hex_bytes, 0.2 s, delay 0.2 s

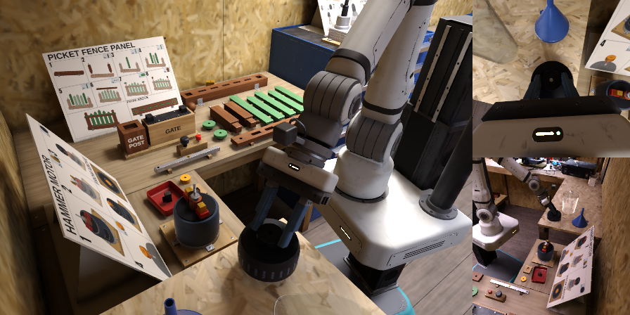R 63 386 341, -39 80 -47, -77 0 64, 41. Camera 614, 1 58 81, 100 -2 0

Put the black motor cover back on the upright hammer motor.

7DDAC179F6FB801943FC9
